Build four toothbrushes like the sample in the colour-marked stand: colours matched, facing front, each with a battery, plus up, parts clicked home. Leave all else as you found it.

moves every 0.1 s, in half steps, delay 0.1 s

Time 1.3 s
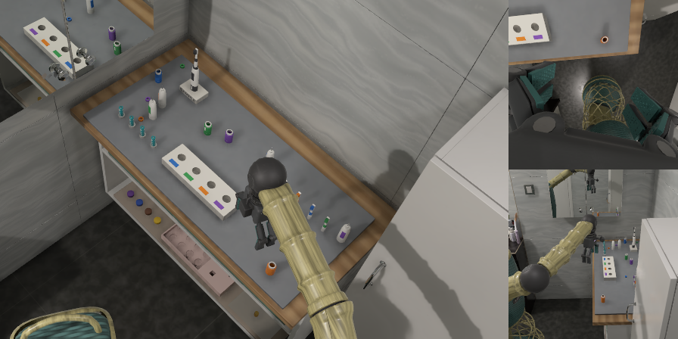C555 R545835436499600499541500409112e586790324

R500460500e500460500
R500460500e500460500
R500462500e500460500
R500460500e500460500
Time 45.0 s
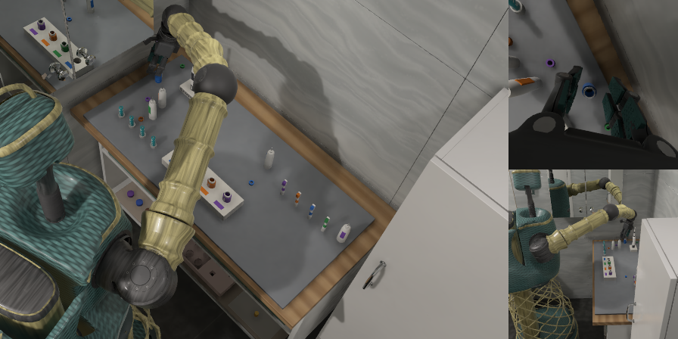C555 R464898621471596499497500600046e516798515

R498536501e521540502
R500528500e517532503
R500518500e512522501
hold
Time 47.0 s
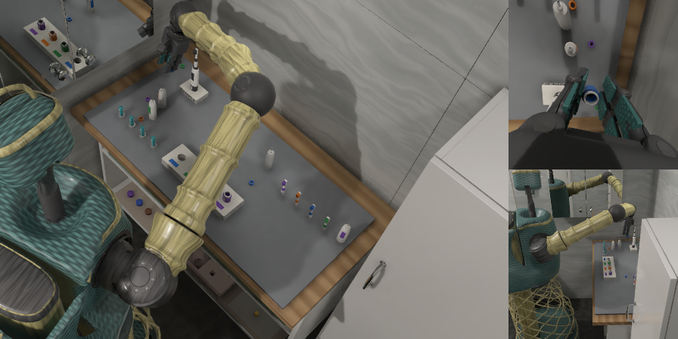C555 R478878607479598504436484575027e538788503

R576446425519410484500e575454428
R570450421518408482500e569452424
R559450418515408481500e566460423
R547450413512410480500
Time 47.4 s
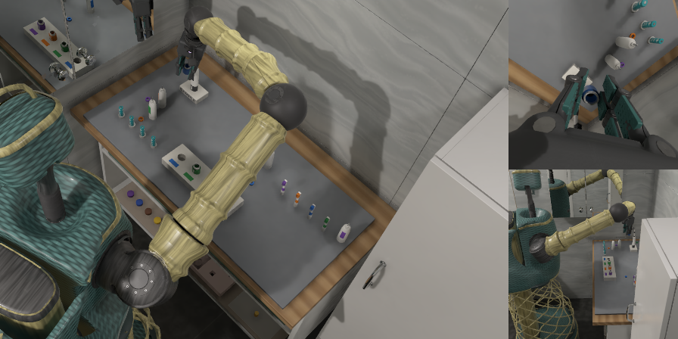C555 R494866590488599508402487516027e556778486

R534450408511408478500
R520450404509406478500
R508452402506408477500
R498456400503410476500
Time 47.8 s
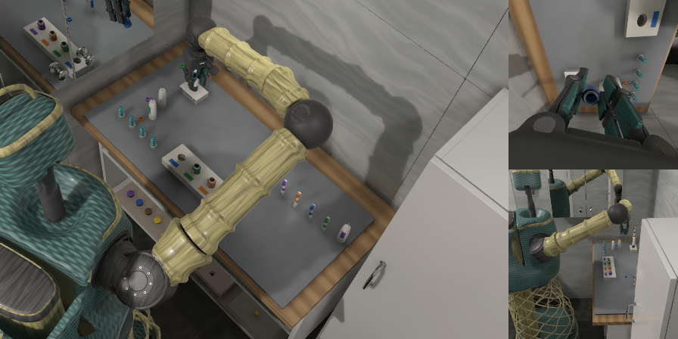C555 R500855570497599512414504448027e569771469

R488464398501408475500
R483480396500408473500
R483518401498408474500
R485554413495410473500
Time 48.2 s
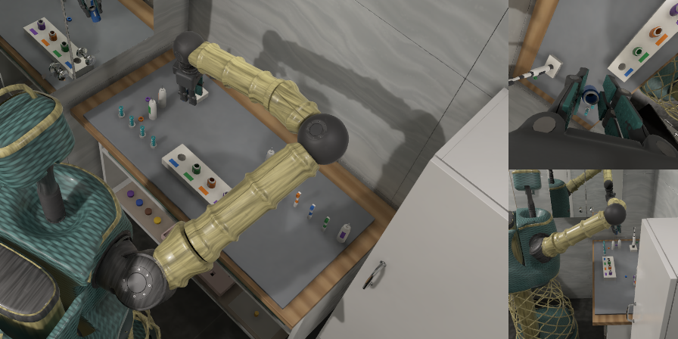C555 R498849548507598516469518407027e575766455

R490592437493412472500
R492612463493416472500
R495620482492422475500e500548547
R498616492492430475500e495548552
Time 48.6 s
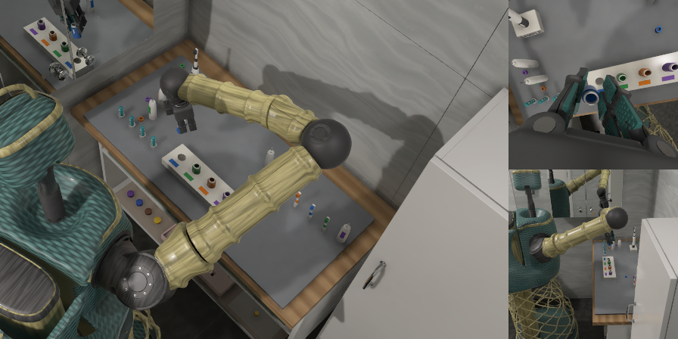C555 R496872536516597519542511410027e578774459

R498608496492440480500
R497594499494454483500
R499568498497474490500
R499542498
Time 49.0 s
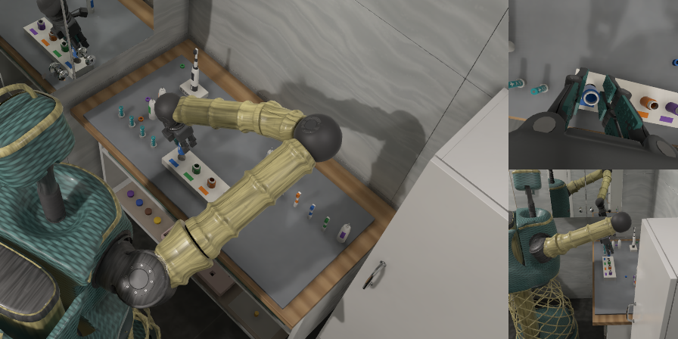C555 R496892536521596521570500429027e576781467

R499518498500498500500
R500504500
hold
hold
R499502498500502500500
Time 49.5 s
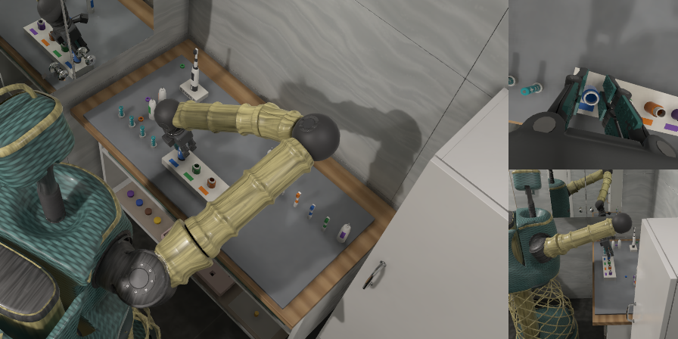C555 R496895535521595521572500430027e576783469

R499504498501504502500
R499506498
R499508498500500500500
R499514498
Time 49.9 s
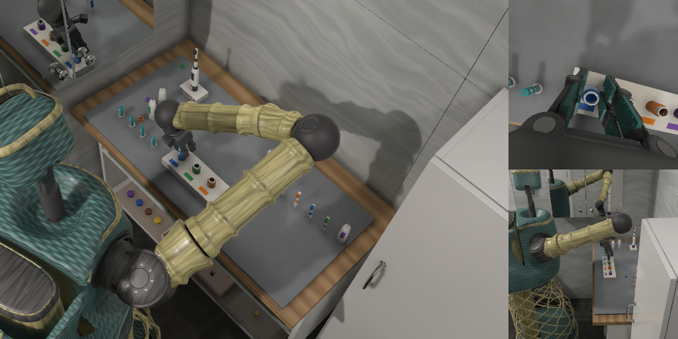C555 R496896535520596521571501429027e576784469

R498518501
R498522501
R500522500e504520507
R500514500
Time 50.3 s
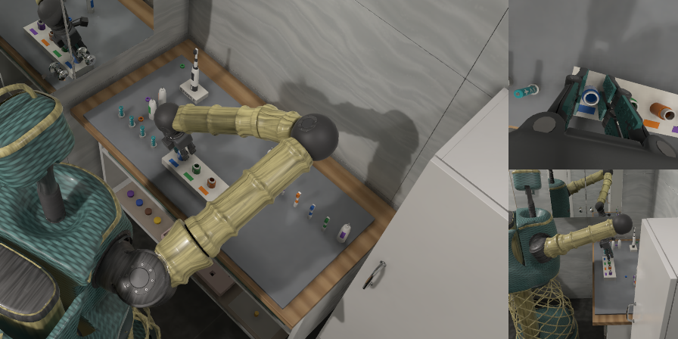C555 R496900535521595521571500429027e576786471

hold
hold
R500502500500500500517
hold
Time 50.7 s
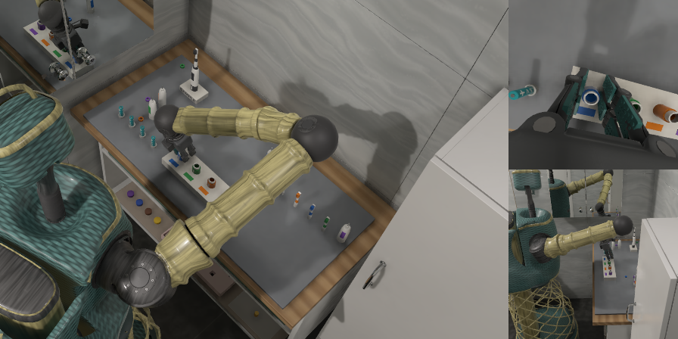C555 R496902535521595521571500429027e576788472

hold
hold
R498486501
R498464501
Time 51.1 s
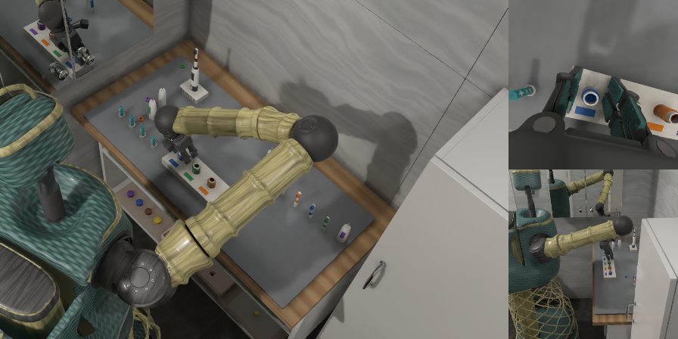C555 R496902535521596521571500429044e576787471

R488442506497500504500
R467426519494500505500
R440436537489500510500e470482524
R415462553484498513500e456506554
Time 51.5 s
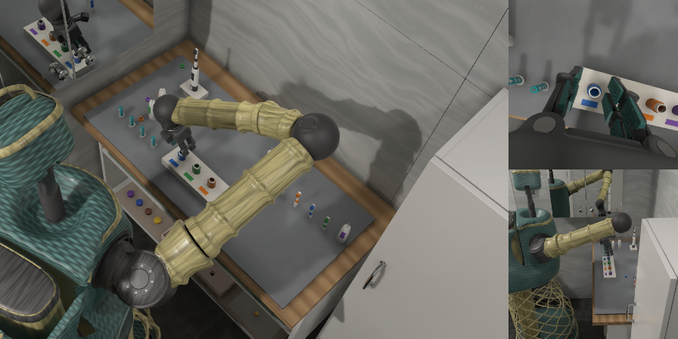C555 R493890537518596519571501429044e574781470

R403490561483498515500
R400506563484498517500
R404518558486498516500
R416530552487500514500
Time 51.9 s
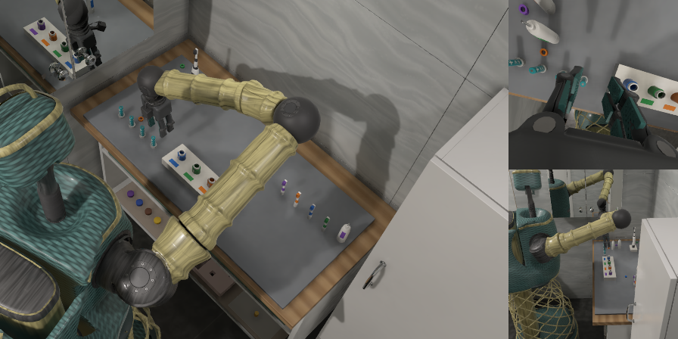C555 R473886549508599507571500430044e563785484

R440538537491500509500
R470540520496500506500
R491530505
R500514500501500502500
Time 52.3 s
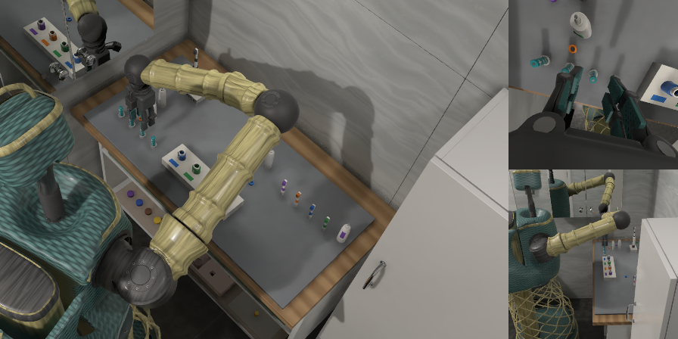C555 R459893558501600500572499430044e554794495

R500504500
hold
hold
R502516499500500500490
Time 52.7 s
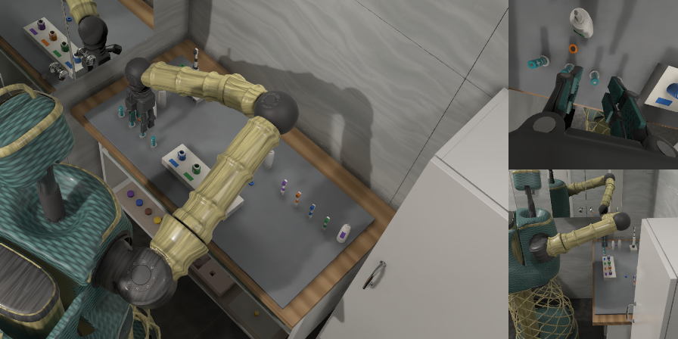C555 R459895558500600500572500430044e554795496

R503530496
R501532497
R501524497
R499512498
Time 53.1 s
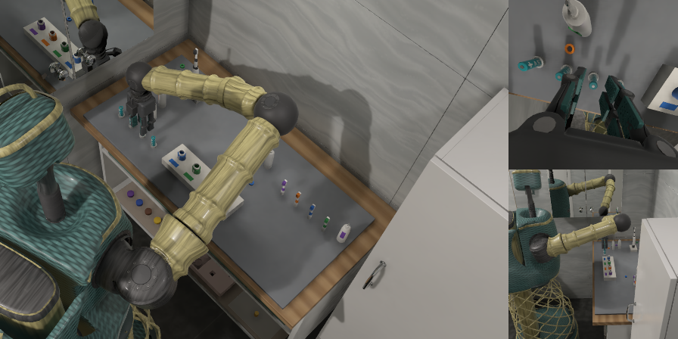C555 R460900557500600500572500430034e554798496

R500504500
hold
hold
R498500501500500500466
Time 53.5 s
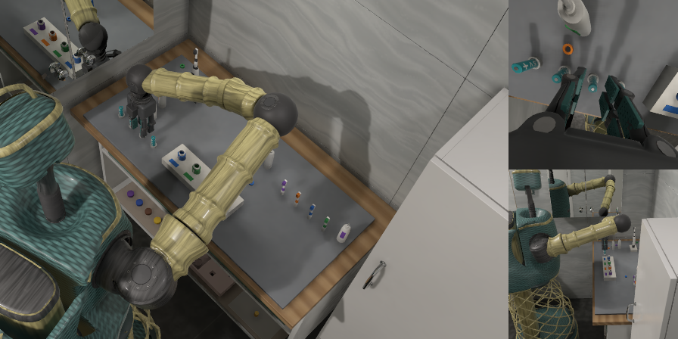C555 R460902557500600500572500430034e554799497

hold
hold
hold
R499494498
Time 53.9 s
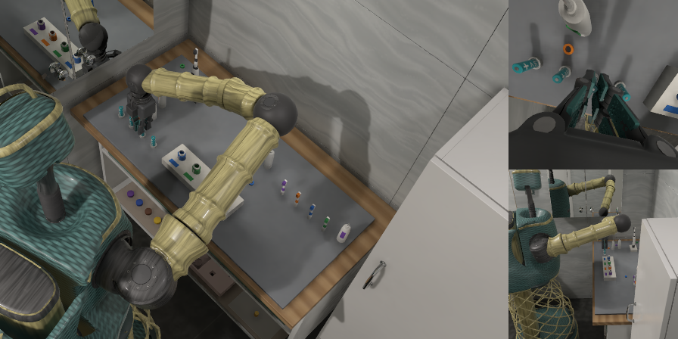C555 R460902557500600500572500430008e554799497

R499476498
R505452497
R523426484
R544414468
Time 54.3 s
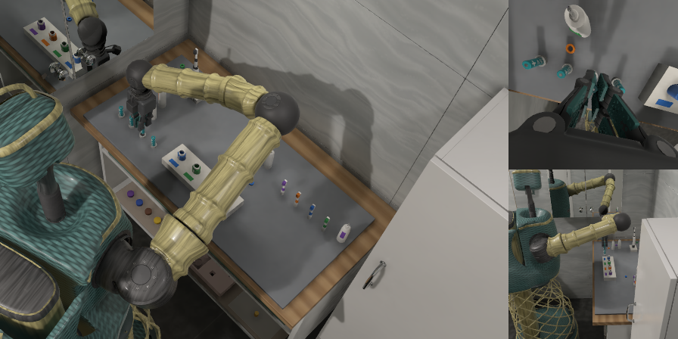C555 R461895557500600500572500430007e555796495

R568426454
R586446440
R596464433
R596478433
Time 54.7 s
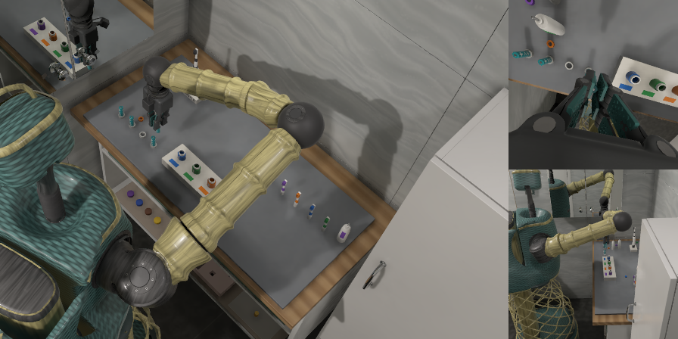C555 R476880546499600501572501430007e568787480

R586502440e571508419
R570522453e556520438
R542536472e530522471
R513538491
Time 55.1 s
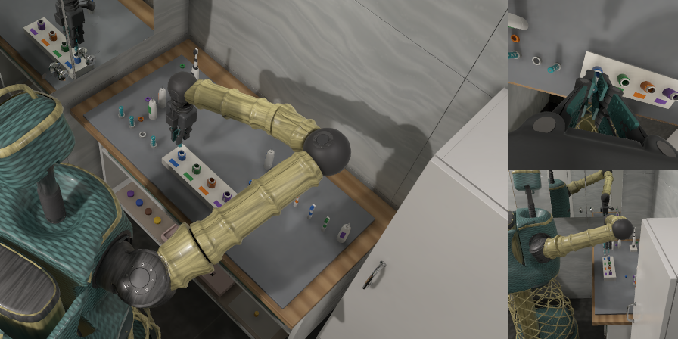C555 R493881534499600500572501430007e583788463

R498524501
hold
hold
hold
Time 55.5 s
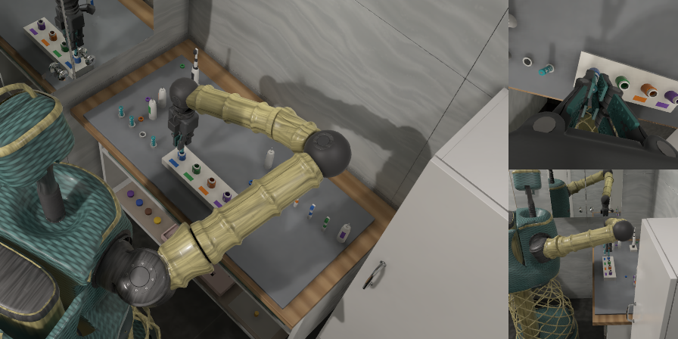C555 R494886533500600500572500430007e584790463

R500502500
R499504498
R501506497
R502510499
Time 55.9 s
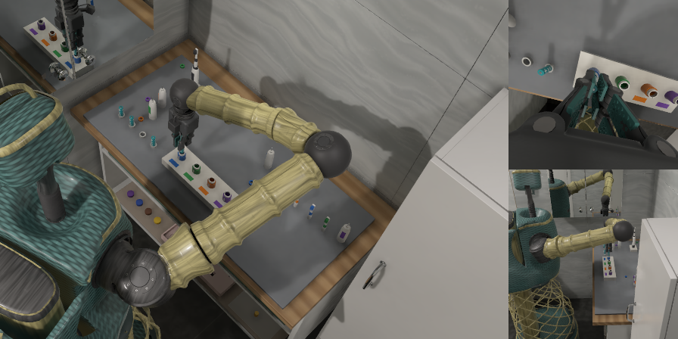C555 R494886533500600500572500430007e584790463

R500516500
R498522501
R498528501
R500532500
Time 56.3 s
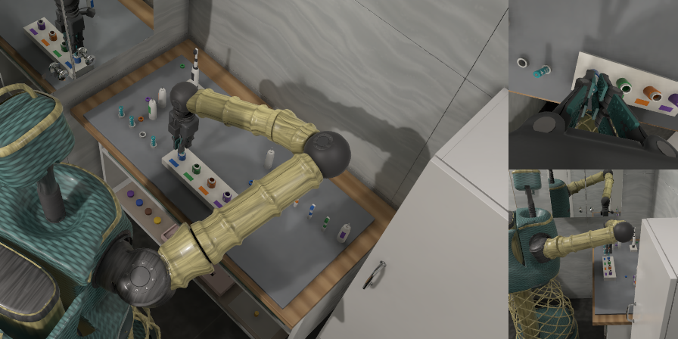C555 R494890533500600500572500430007e584792464

R500528500
R499524498
hold
R500504500
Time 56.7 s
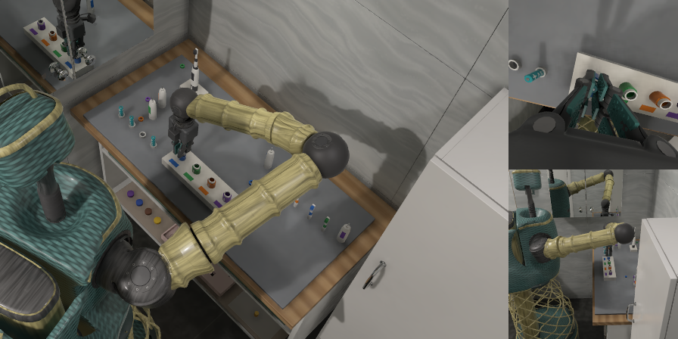C555 R494896533500600500572500430007e584795465

hold
hold
R500500500500500500527
hold
hold
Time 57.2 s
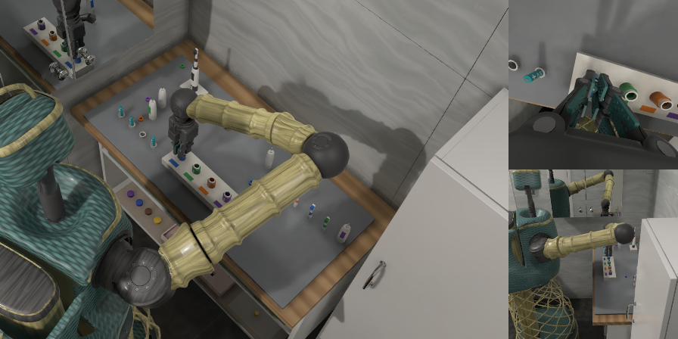C555 R494896533500600500572500430012e584795465

hold
R498496501
R498480501
R493462504
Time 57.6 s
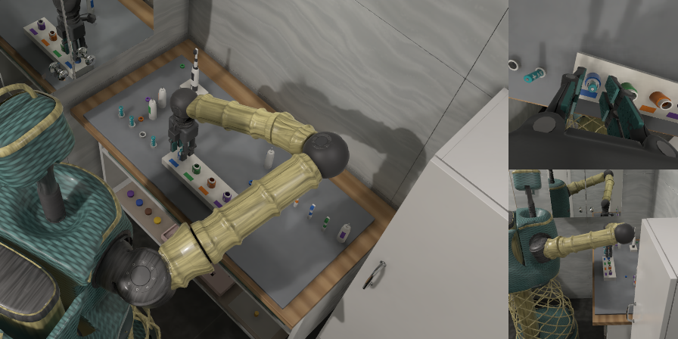C555 R494895533500600500572500430035e584794465

R469454518
R440456536
R417476549e439490569
R412498552e432502578
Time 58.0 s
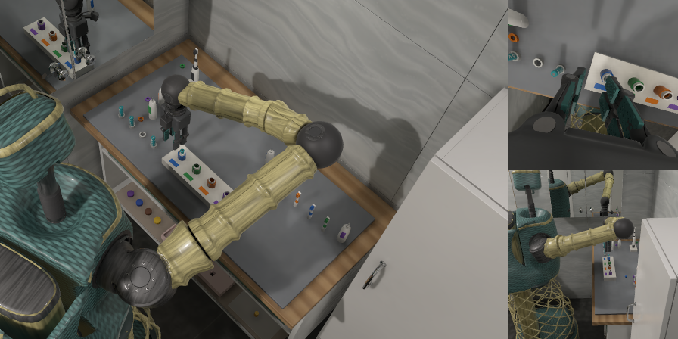C555 R485887539500600500572500430035e579790469

R422520545e438512572
R440534536e450522560
R465538520
R488534506
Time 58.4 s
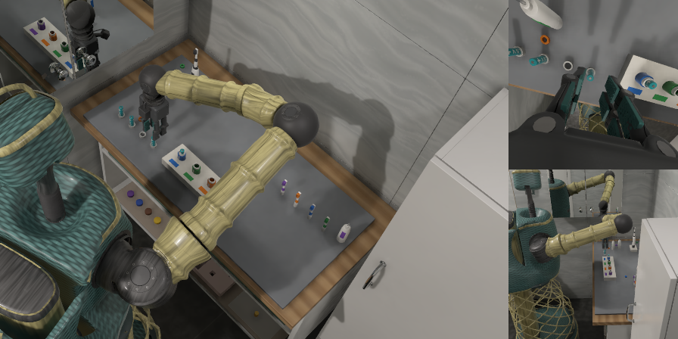C555 R470891548500600499572499430035e566792485

R500520500
R502506499
hold
hold
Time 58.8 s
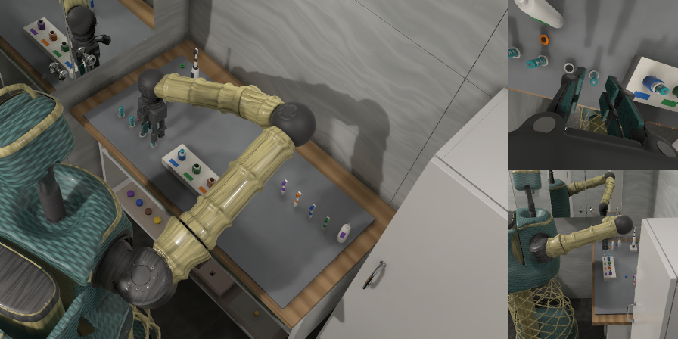C555 R469895548500600500572500430035e565795487

R502514499
R502530499
R500532500
R500524500
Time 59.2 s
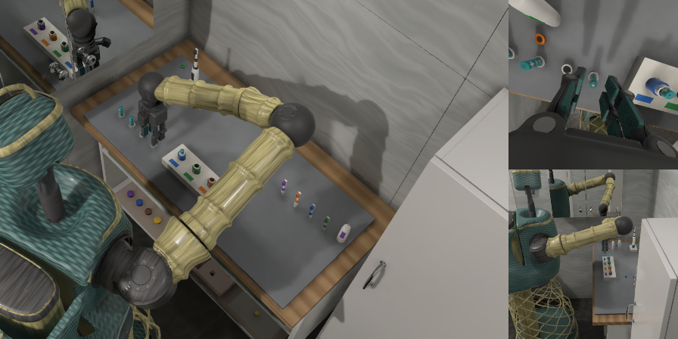C555 R470899548500600500572500430035e565796488

R499512498
hold
hold
hold
R500500500500498500466
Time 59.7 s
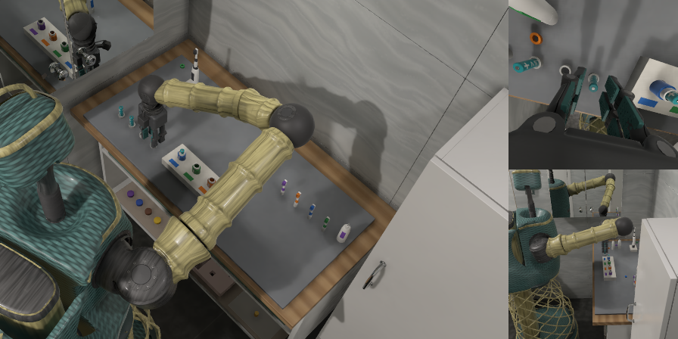C555 R470902548500600500572500430035e564798488

hold
hold
hold
hold
hold
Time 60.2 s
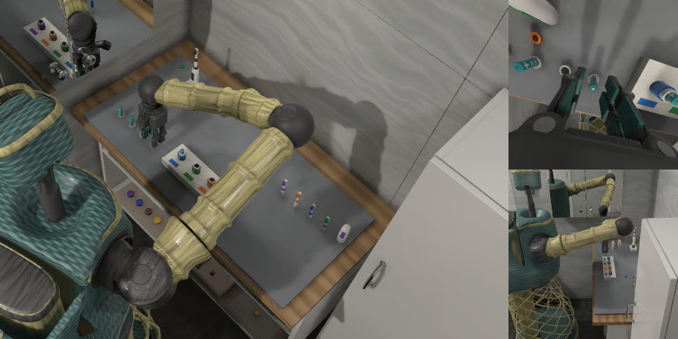C555 R470902548500600500572500431035e565798488

hold
hold
hold
hold
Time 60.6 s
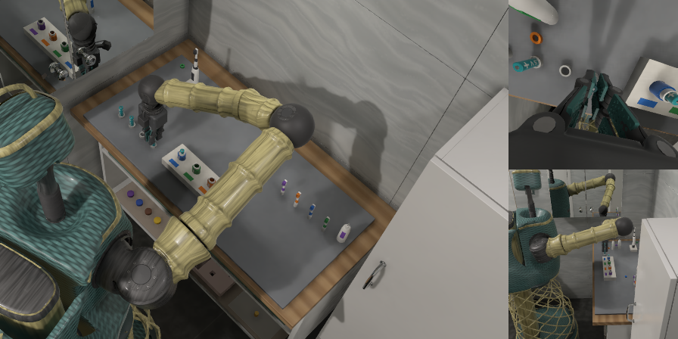C555 R470902548500600500572500431007e565798488

R500486500
R500462500
R514436488
R537416472
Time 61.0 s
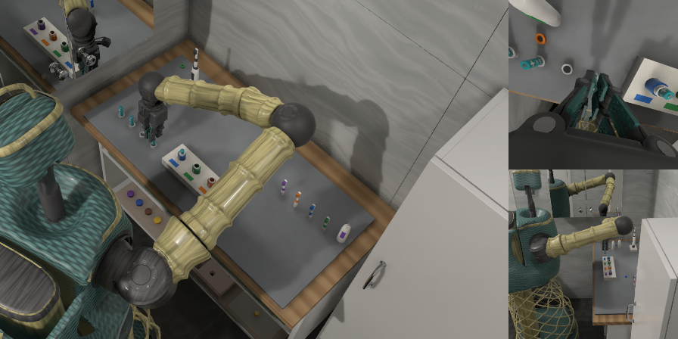C555 R470896547500600500572500431007e565796487

R564416454
R583436439
R595458431
R600472428
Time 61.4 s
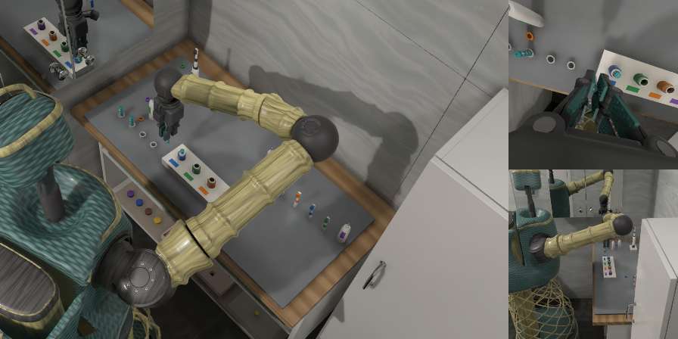C555 R485880537499600501572501431007e576787471

R595488431e569510397
R584510437
R562530455
R529540478
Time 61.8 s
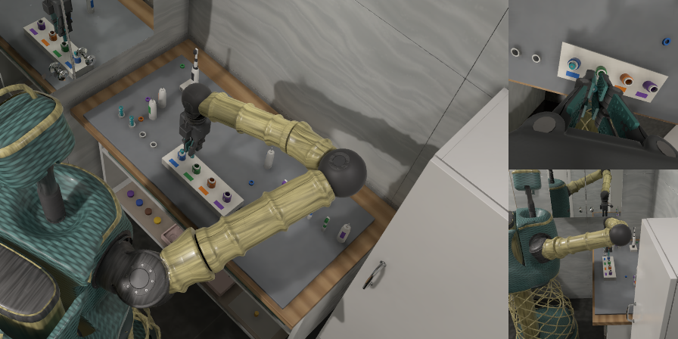C555 R504880523499600501572501431007e591788449

R504534495
R496518502
hold
hold
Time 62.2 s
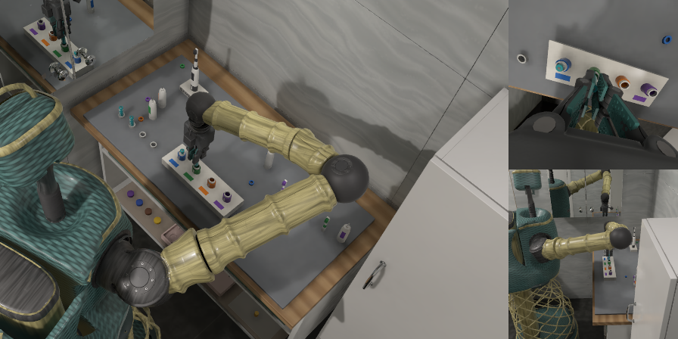C555 R506885521500600500572500431007e594791446

hold
R502502499
R502504499
R502506499
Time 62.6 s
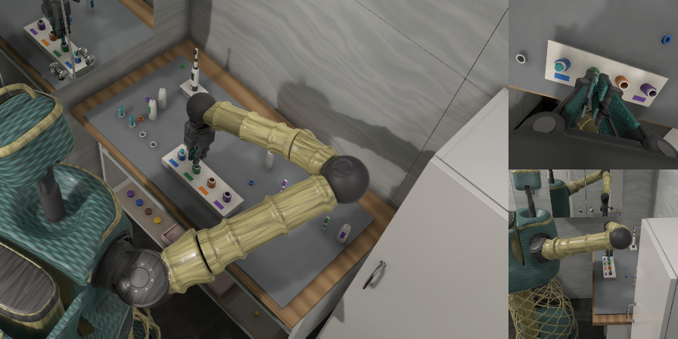C555 R507886521500600500572500431007e594792446

R500510500
R498516501
R500522500
R500528500
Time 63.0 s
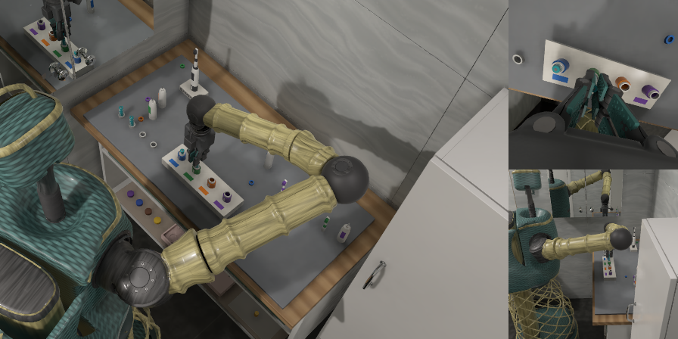C555 R507888521500600500572500431007e594793447

R500532500
R498530501
R498522501
R500512500
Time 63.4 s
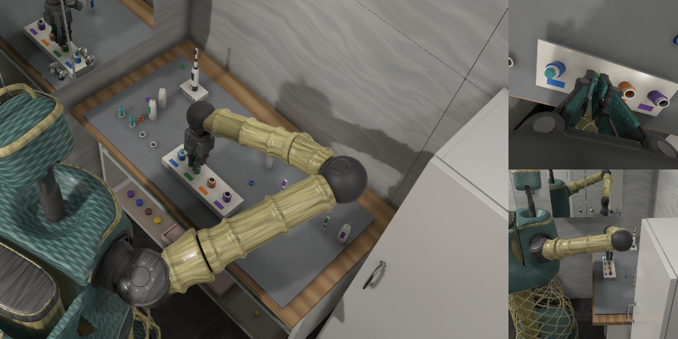C555 R507895521500600500572500431007e594796449

hold
hold
hold
R497500499500500500527
hold
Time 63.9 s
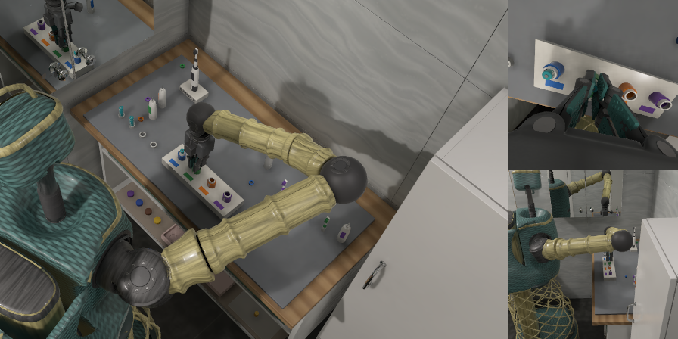C555 R507896521500600500572500431008e594796449

hold
hold
R498488501502500499500
R497466504
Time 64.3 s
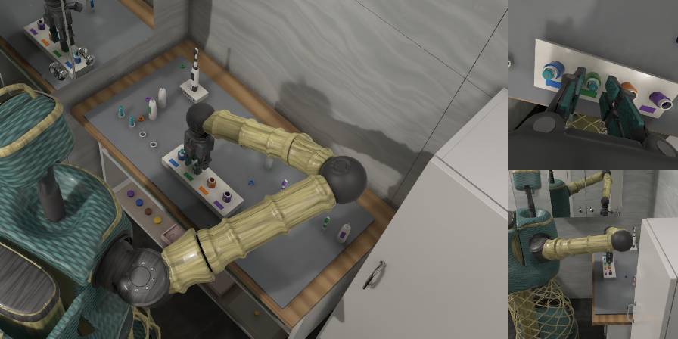C555 R507896521499600500572500431035e594796449

R479454520505494497500e486480512
R447456545509488495500
R421468565513482495500
R410480575517478494500
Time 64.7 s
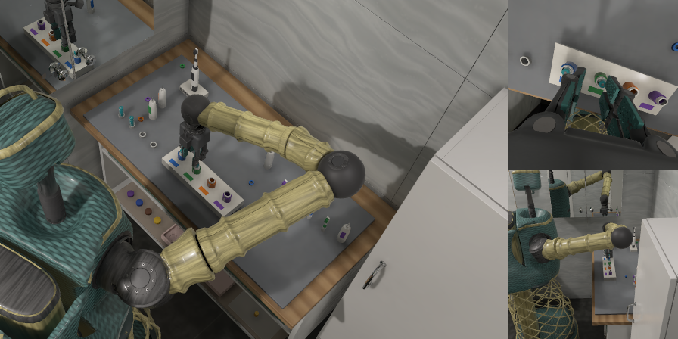C555 R501888526501600504575502434035e590792453

R410490575520476492500
R411494577522476491500e431490585
R410496578522474491500
R410498578521474489500
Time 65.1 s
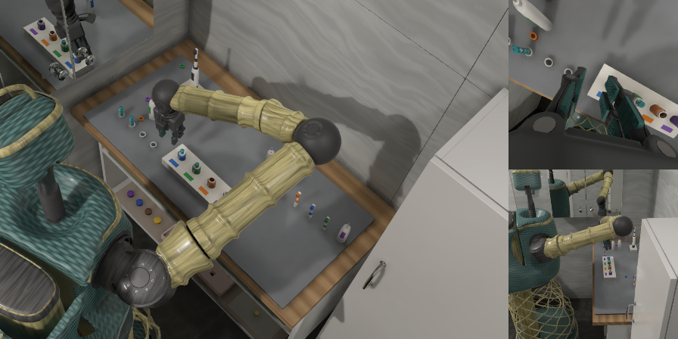C555 R482885542505598518586505449035e576787472

R409500576520476487500
R409504576519478488500e414496573
R416512572517480489500e420510568
R427522564515482490500
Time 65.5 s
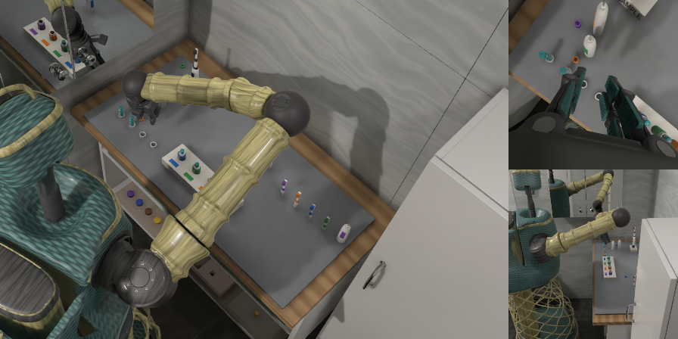C555 R462885559509594533594503466035e557785489

R446528548512488494500
R470534524507492496500
R491528509504496498500
R501514502
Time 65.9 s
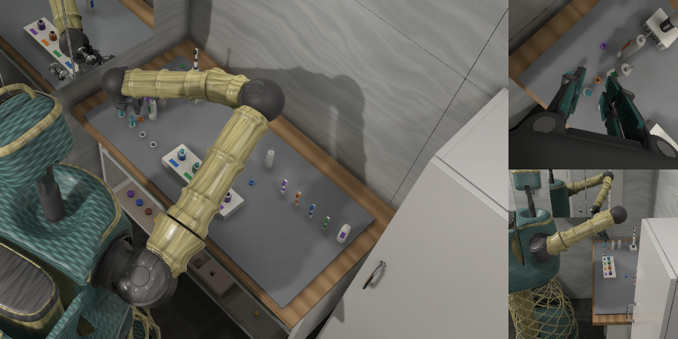C555 R450892569511590541597499476035e543789500

R500502500503500501500
hold
hold
R504516500
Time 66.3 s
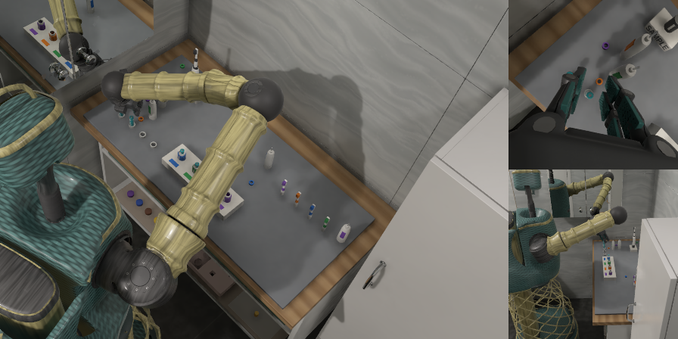C555 R450893570511590542597500476035e544789500

R504532500
R503532501
R500524500
R499514498
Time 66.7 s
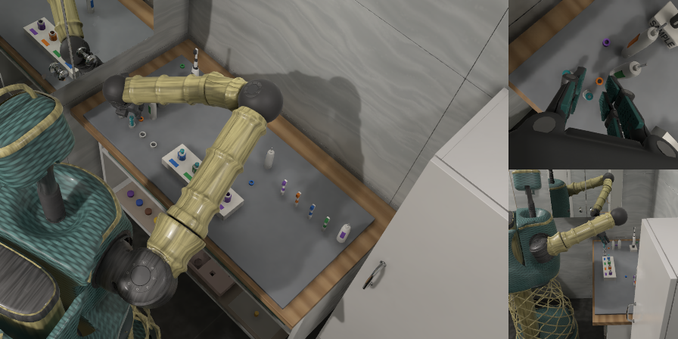C555 R451898570511590542597500476035e543792501

hold
hold
hold
R500498500500500500465
hold
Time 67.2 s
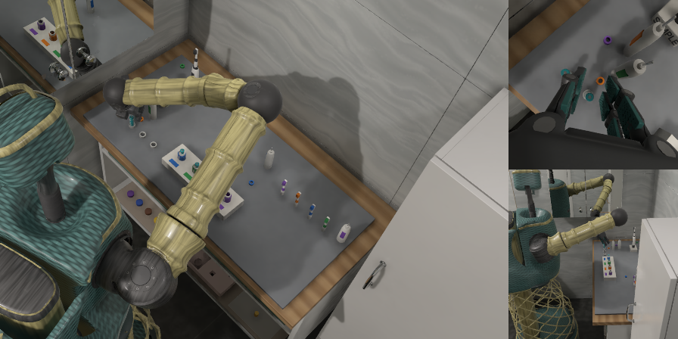C555 R451900569511590542597500476035e543793502

hold
hold
hold
hold
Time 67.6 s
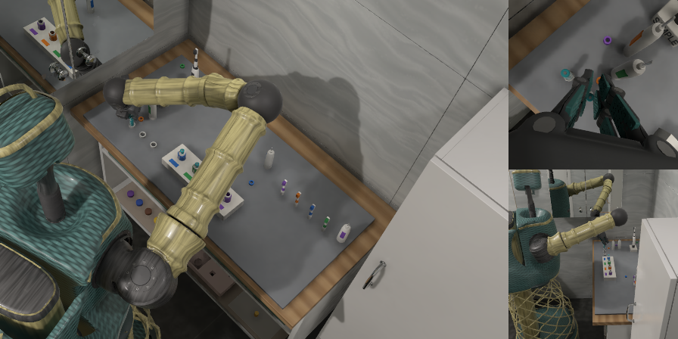C555 R451899570511590542597500476013e543793502

R500488500
R500468500e509488491
R513448486498506501500
R541438466496516502500
